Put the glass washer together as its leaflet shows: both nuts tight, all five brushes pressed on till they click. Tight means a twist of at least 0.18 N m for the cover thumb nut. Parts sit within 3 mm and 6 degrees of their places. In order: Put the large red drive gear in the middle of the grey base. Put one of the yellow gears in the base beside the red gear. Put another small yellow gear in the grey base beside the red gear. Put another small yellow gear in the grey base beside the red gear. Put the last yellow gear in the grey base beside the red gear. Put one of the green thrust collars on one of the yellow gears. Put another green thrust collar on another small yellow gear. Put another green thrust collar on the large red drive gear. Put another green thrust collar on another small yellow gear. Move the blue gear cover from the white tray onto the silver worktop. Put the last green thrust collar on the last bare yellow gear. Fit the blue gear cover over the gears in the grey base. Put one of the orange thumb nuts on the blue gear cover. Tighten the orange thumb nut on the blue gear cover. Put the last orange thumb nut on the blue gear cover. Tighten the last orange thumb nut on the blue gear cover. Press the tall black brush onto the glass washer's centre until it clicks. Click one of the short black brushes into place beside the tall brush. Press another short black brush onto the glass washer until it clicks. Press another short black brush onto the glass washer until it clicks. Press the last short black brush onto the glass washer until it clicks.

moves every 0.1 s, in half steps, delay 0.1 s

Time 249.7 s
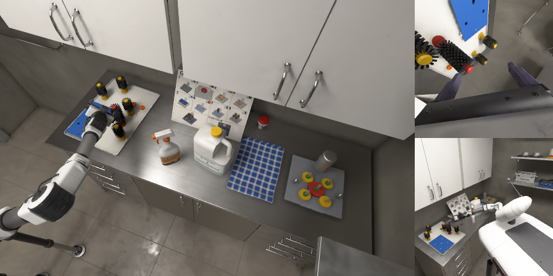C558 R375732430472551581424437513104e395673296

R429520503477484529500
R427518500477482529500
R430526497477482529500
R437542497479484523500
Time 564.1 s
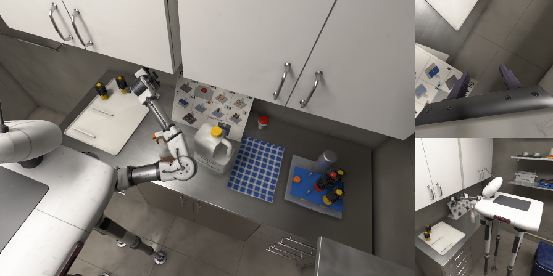C558 R437706460498555583438434542066e486706340

hold
hold
R478510506495498495500
R451520513491496489500
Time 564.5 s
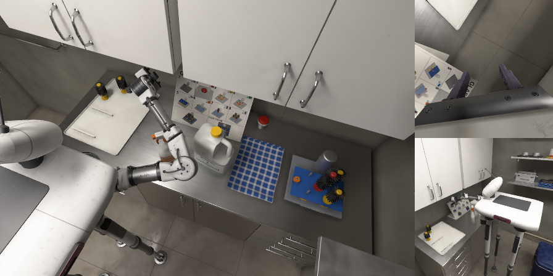C558 R437706460498555583438434542066e486706340

R421530524486494482500e479450567
R407536528483494479500e469438583
R399538528480494476500e456432598
R397538527480494476500e446438603
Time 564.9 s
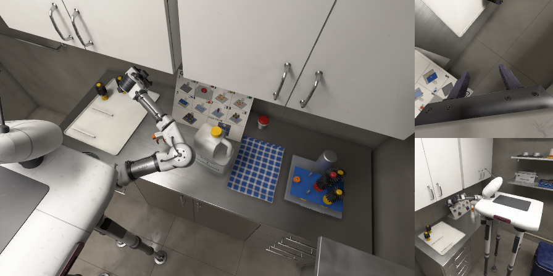C558 R424711464501562578429445545066e482697352

R399538528480494476500e439464614
R399538528479494478500e434488618
R398538530479492478500e424492616
R398540530480492476500e416506616
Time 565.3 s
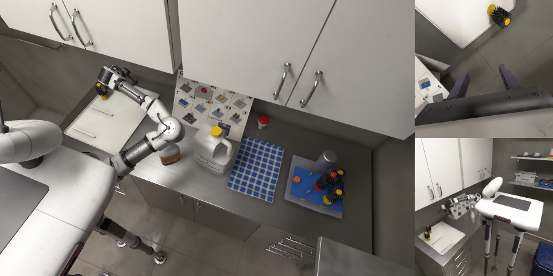C558 R403719469510572569420464548066e470689375

R400540530480492476500e408508607
R405544534479492480500e403506595
R425548552475490487500e412510577
R447556570473486492500e423526566
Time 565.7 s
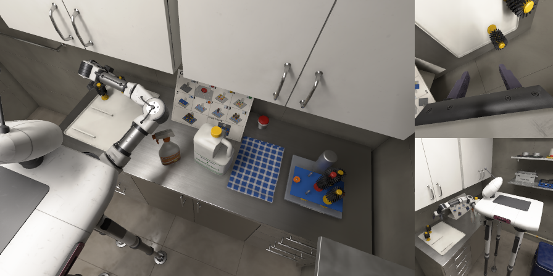C558 R383727476518579559413485547066e451690396

R472562584469484500500e432536556
R485562589470484504500
R491560591469484506500
R490558587472486505500
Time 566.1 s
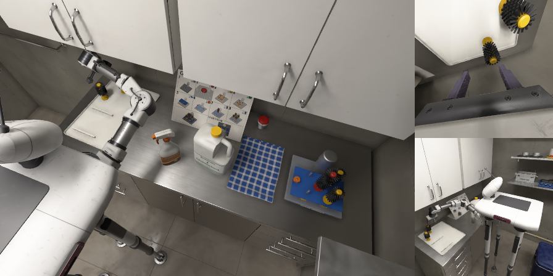C558 R375739491516589543408496540066e436696408

R493548571478488504500
R496534551484492504500
R501518527
R503506511498498501500
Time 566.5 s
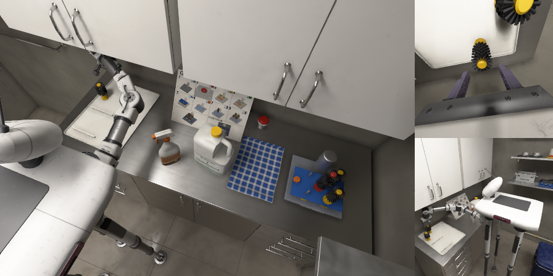C558 R373748506510595529405500533066e421704416

hold
R502498501
hold
hold
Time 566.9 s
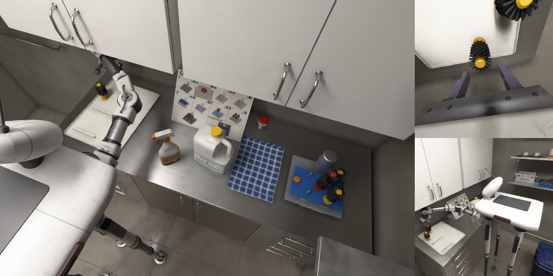C558 R373749507509596528405500532066e419705417

hold
hold
hold
R502500499
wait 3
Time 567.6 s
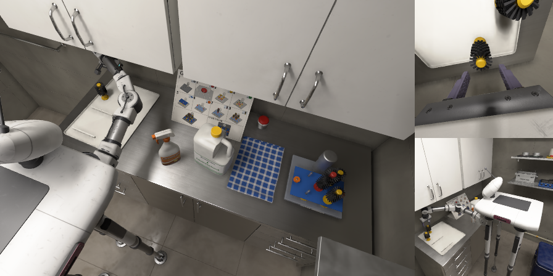C558 R374749507509596528405500532066e420705417

R503518497
R506536493e518512497
R505556495e518520497
R502560499502500501500
R500556500
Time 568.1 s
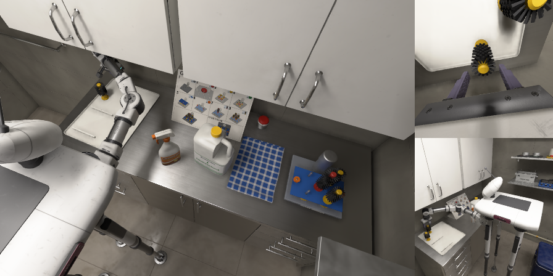C558 R375755506509596528405500532066e422707416

R500542500
R500522500
hold
hold
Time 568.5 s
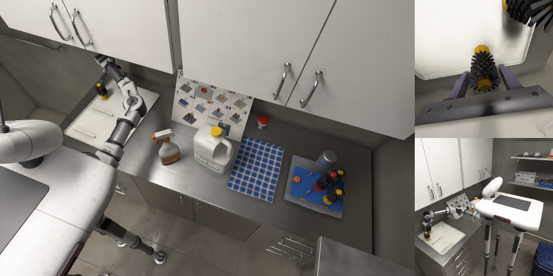C558 R375764506509595528405500532066e423712416

R500500500500500500474
hold
hold
hold
hold
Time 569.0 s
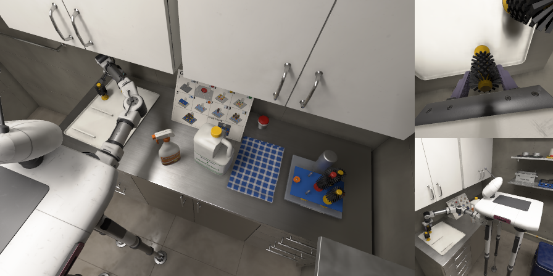C558 R375764506509595528405500532052e423712416

hold
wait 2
R497482489500502500500
R492466475500508500500
R486448446502516501500e527464487
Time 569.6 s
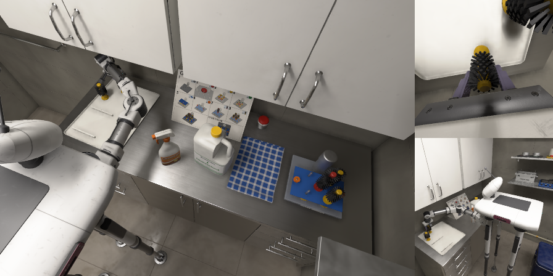C558 R374762505510595528406500533051e424711416

R478444421504524501500e536458481
R477438404506528500500e539456478
R474438399506530502500e531458480
R479438398504530501500e527458478
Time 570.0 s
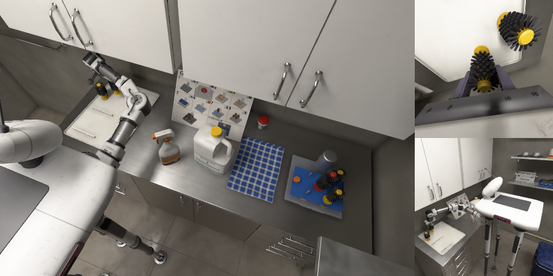C558 R370751489514594530412498548051e430704413

R485436398504532501500e523454477
R501434399506532502500e531454471
R521436402508532502500e539452463
R548438410510532503500
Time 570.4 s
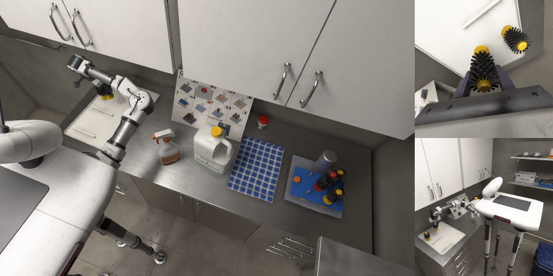C558 R368740471518593531423495563051e436695408

R570442422510530501500
R592452439513526499500
R605460452513524499500e579480426
R616466464513522499500e581488419
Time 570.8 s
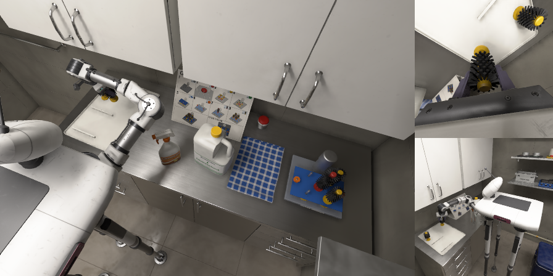C558 R384728454525591535438487578051e449688397

R618468471511518499500e578494416
R620472473511516499500e572504414
R619472475513516499500e567508411
R619472475513518499500e561510409
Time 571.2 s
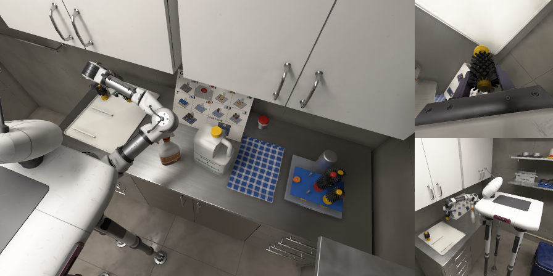C558 R408721448529588539448480583051e465687381

R619472475513518497500e553510409
R620474473514518496500e544512410
R620474473514520496500e540514407
R620474473516520494500e534516410
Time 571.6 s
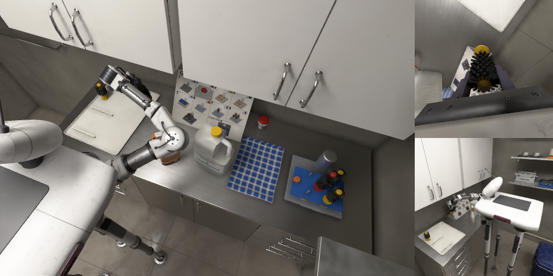C558 R432716443535583543458473587051e476689362

R621476476517522492500e529516412
R621476476519522491500e521516417
R622476474519524491500e516516419
R622478474520524489500e511514422
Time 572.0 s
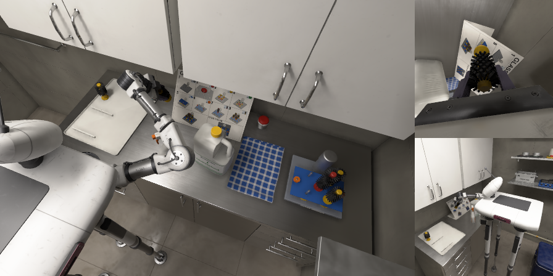C558 R456711438546576547470464588051e482692344

R622478474520526487500
R622478474520526487500
R617480475520526487500e503518445
R597482479516522488500e502512457
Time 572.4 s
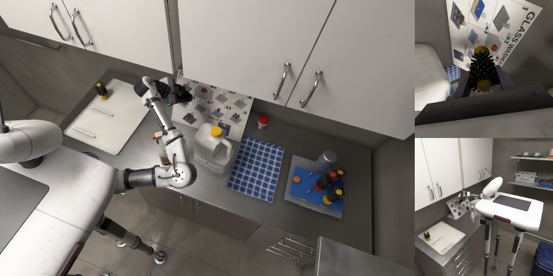C558 R481707433559565547482453587051e484696330

R569486484511516491500e500506471
R533494493e500502485
R513498497502502499500
hold
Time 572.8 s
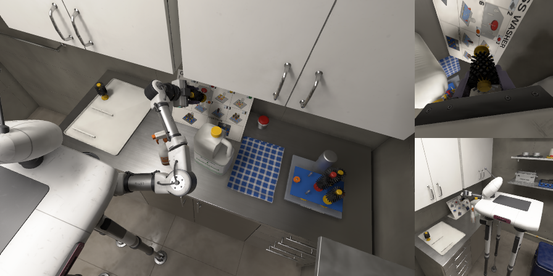C558 R493704431567559546488448585051e485698323

hold
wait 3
R498500501
hold
hold
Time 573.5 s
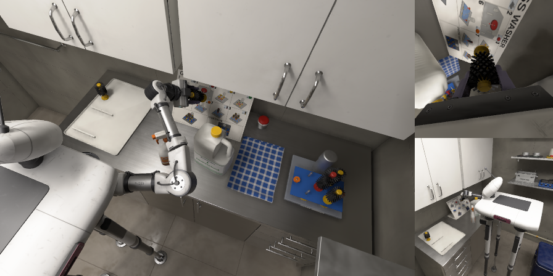C558 R493704431567558546488448584051e485698323

hold
hold
B500497500
B500493500
B500489500
